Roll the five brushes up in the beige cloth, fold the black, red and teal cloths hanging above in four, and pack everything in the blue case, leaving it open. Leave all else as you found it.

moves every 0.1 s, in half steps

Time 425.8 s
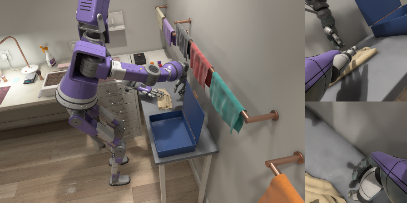C541 R530746551448585491580552530026t515526624i521567626m504567625r487567622e488670494 L480764553529595484406531517028t556396575i526360601m504347602r482355597e395700615

R482504519 L448486509507518517500
R482506519501498498500 L448488509507518517500
R482506519503498499500 L453492506505518515500
R482506521503498499500 L461498507504514512500
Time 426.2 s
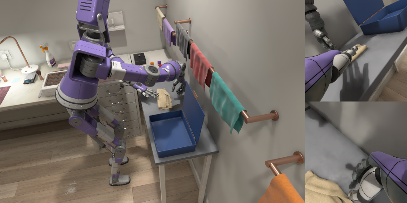C541 R527747556449586492580550532026t515526624i521567626m504567625r487567622e487671495 L469762555517598486407520530028t556396575i526360601m504347602r482355597e398692625

R484506520503498499500 L477508505502508507500
R484506520 L487516500501504504500
R485504518501498498500 L492522497
R486504516501498498500 L495524496
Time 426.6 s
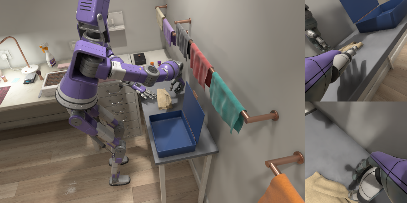C541 R524748560450586492580549533026t515526624i521567626m504567625r487567622e486672496 L466765555513598486407517532028t556396575i526360601m504347602r482355597e398691626

R490504511 L497522497
R493502508 L499520497
L498516499
L498510499
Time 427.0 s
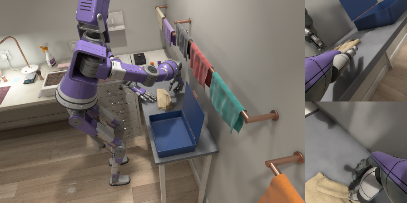C541 R522748561451587492580549534026t515526624i521567626m504567625r487567622e485672497 L466769554513598486407517532028t556396575i526360601m504347602r482355597e397693624

L500504500
hold
hold
hold
R496504501499500496500
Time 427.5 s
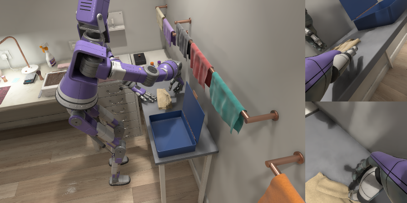C541 R522748561451587492580549534026t515526624i521567626m504567625r487567622e485672497 L466769554513598486407517532028t556396575i526360601m504347602r482355597e397693624

R489506500501502492500
R480512501500508487500
R475514504499512480500e505506470
R468518506498512476500
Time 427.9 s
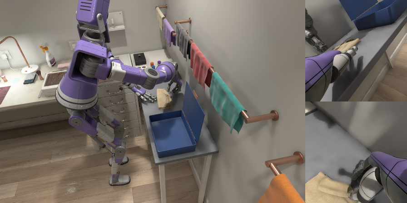C541 R519750561458591493586542530026t515526624i521567626m504567625r487567622e486674492 L466769554513598486407517532028t556396575i526360601m504347602r482355597e397693624

R468516506500512477500
R469518504499512478500
R473516505499510480500
R478516503498506487500
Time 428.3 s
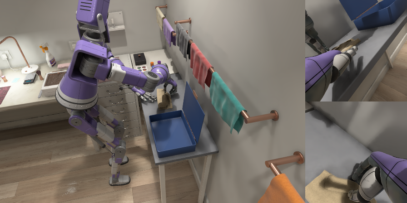C541 R514754562473596495594527522026t515526624i521567626m504567625r487567622e485677489 L466769554513598486407517532028t556396575i526360601m504347602r482355597e397693624

R487516502500504494500
R494514500
R497514501501500498500
R498512499
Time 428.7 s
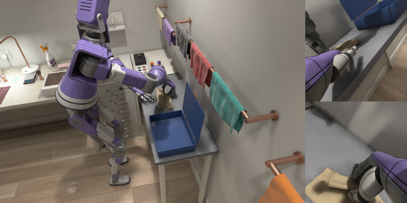C541 R512757563476597496595524521026t515526624i521567626m504567625r487567622e484679489 L466769554513598486407517532028t556396575i526360601m504347602r482355597e397693624

R496512499
R498508499
R500506500
R500506500
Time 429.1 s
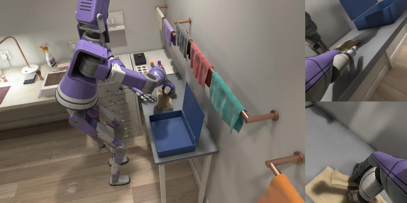C541 R512758563476597496595524521027t515525624i521567626m504567625r487567622e483680490 L466769554513598486407517532028t556396575i526360601m504347602r482355597e397693624

Rt501501500
Rt501502500
hold
Rt501503500
